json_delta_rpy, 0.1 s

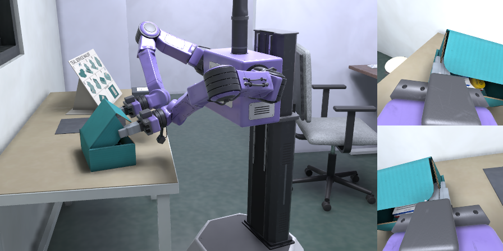R 547 -119 121, 97 -4 -23, -5 -100 -3, 5. L 549 96 121, 98 2 -21, 3 -100 4, 2. Base. Camera 855 1446 585, -36 -88 -31, -92 38 -2

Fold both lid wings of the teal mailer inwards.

{"right": {"position": {"x": 0.0, "y": -0.4, "z": 0.4}, "rotation": {"roll": 0.0, "pitch": -0.1, "yaw": -0.2}, "grip": 0.00}, "left": {"grip": 0.00}}
